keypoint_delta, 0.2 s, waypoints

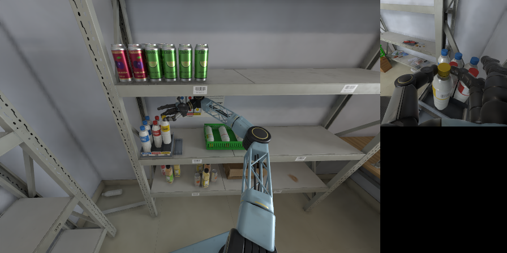R -173 452 780, -87 27 -41, -43 0 90, 22, tips 0 -23 175, 30 94 177, 0 23 177, -30 100 174. Base. Head -15 34. Camera 1650, 0 56 83, 100 0 0

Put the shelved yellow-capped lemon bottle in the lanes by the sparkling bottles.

R498499533494500513506500488t500528487i500500500m500457477r500500500 B500500500
